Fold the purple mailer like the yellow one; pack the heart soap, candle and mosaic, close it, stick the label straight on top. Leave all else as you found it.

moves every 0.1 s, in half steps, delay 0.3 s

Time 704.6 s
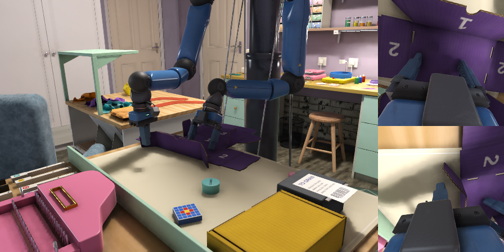C516 R458596516503600502566497575000e498535588 L508601517467587463425500566094e608549560

R517504561516500483500
R539502556512502483500
R554500540495504485500
R559496524479504488500
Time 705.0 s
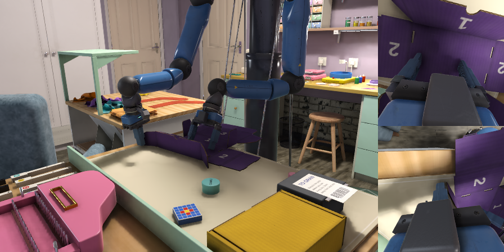C516 R451600528511599510566485574000e494535590 L508601517467587463425500566094e608549560

R556494510470504497500
R550492502466504504500
R543492496466502508500
R539494489469500513500
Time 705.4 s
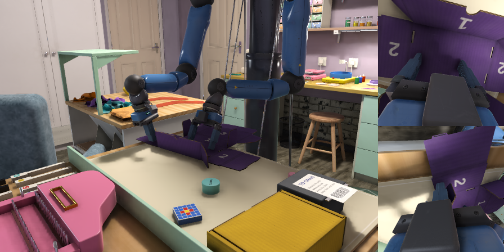C516 R463599537522597504565483574000e500541600 L508601517467587463425500566094e608549560

R539498480471500517500
R539502471472500521500
R536504460476500523500
R528506453479500524500
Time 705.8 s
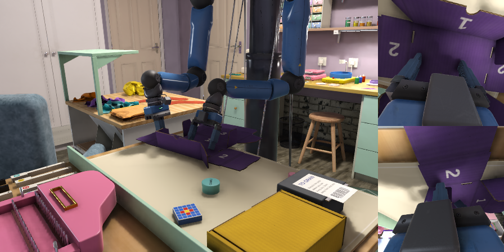C516 R472597535513597479567507574000e511547615 L508601517467587463425500566094e608549560

R510508448485500519500
R494508452492502511500
R492506470
R499504494
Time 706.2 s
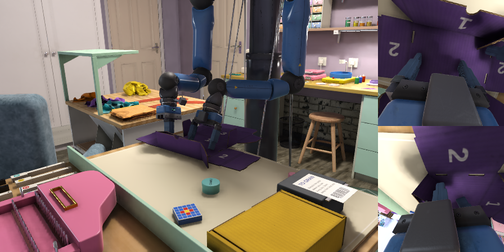C516 R479598526497593462563531571000e519549623 L508601517467587463425500566094e608549560

R505506515
R511508535
R502510548
R490508552
